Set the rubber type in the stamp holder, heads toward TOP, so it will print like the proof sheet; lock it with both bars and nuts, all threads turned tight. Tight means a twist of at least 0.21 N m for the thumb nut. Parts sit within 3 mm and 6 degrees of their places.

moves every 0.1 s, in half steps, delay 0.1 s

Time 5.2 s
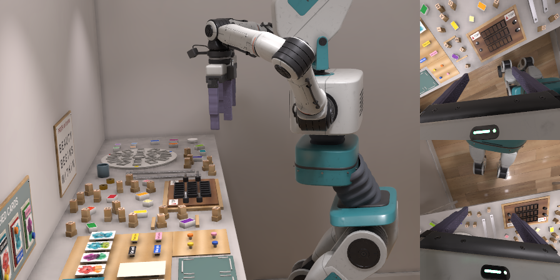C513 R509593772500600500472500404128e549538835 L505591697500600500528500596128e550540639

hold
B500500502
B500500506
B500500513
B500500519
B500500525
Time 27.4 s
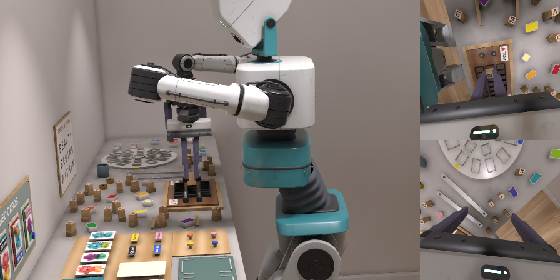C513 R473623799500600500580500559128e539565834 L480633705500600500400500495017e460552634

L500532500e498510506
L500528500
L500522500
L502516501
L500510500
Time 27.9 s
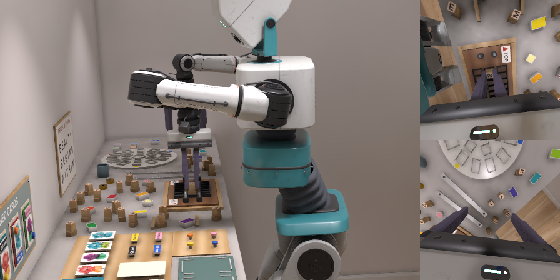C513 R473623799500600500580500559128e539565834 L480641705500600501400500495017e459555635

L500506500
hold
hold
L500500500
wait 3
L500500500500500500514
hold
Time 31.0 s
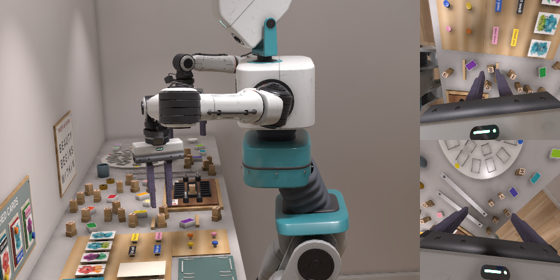C513 R473623799500600500580500559128e539565834 L462637653500600500405500470031e483558581

hold
L500500500
hold
L500506500
L500518500
L500530500
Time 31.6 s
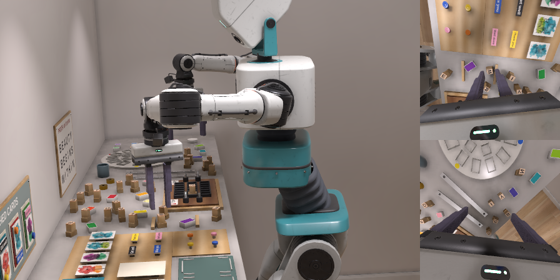C513 R473623799500600500580500559128e539565834 L461638652500600500405500470031e482559581

L500536500
L500532500
L500522500
L499512502500500500481
Le497494503
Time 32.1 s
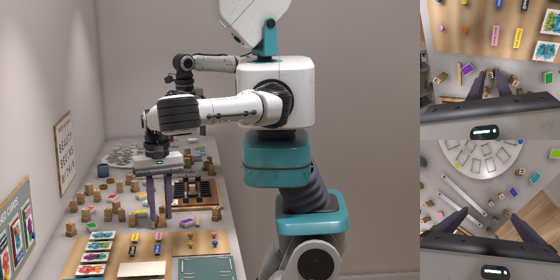C513 R473623799500600500580500559128e539565834 L461646652500600500405500470031e481562582

hold
hold
hold
hold
L500496500500500500494
L500488500
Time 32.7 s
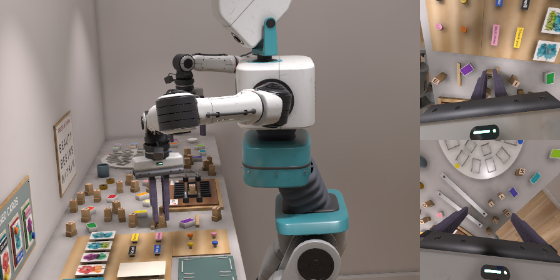C513 R473623799500600500580500559128e539565834 L461646652500600500405500470017e481561582

L500470500
L500442500
L503426505500508500500
L509426519501524498500
L512442535501542498500
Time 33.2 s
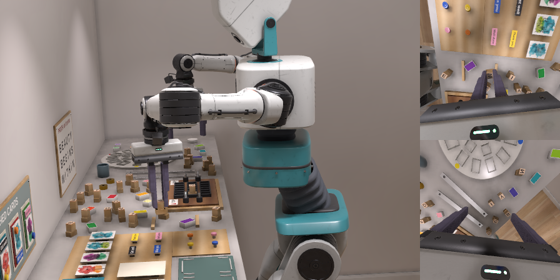C513 R473623799500600500580500559128e539565834 L462632653500600500403500475017e482555582

L518468551500562500500e469476541
L523490563500576500500e461478553
L523498568500582500500
L523500570500584500500
L523500570502584499500
